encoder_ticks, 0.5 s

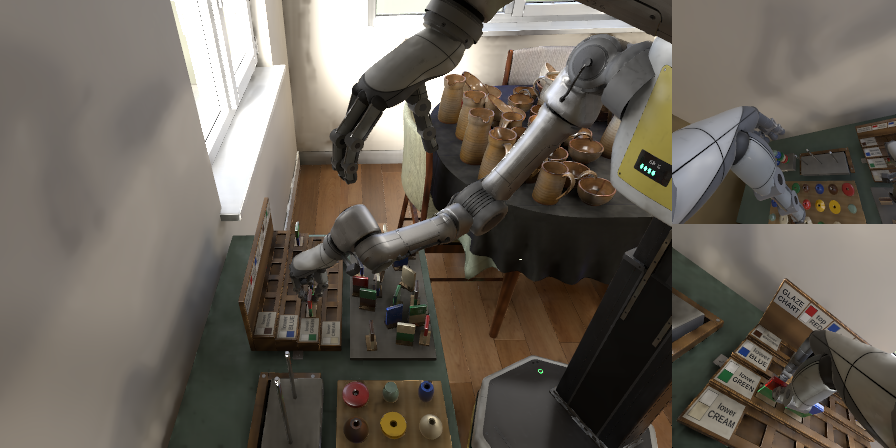R joints 21 13 -7 85 -7 -72 41, 689 -347 83, 3 0 -100, 89 -46 3, 0, tips 16 38 134, 17 60 136, 7 49 68, -11 47 60. L joints 114 31 -72 71 -100 87 -115, 648 -89 599, 0 0 -100, -100 0 0, 104, tips 9 10 133, 25 -112 135, 6 -113 135, -11 -113 131. Torso joints 865. Base. Camera 898 336 888, -30 -71 -64, -91 41 -3
2289,2201,1964,3010,1963,1224,2513,0,16,38,134,17,60,136,7,49,68,-11,47,60,3343,2400,1228,2856,907,3043,736,104,9,10,133,25,-112,135,6,-113,135,-11,-113,131,865,0,0,2048

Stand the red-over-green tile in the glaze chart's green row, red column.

2289,2201,1964,3009,1963,1225,2514,7,15,34,134,16,65,136,7,49,67,-11,47,60,3343,2399,1228,2856,907,3043,736,104,9,10,133,25,-112,135,6,-113,135,-11,-113,131,865,0,0,2048
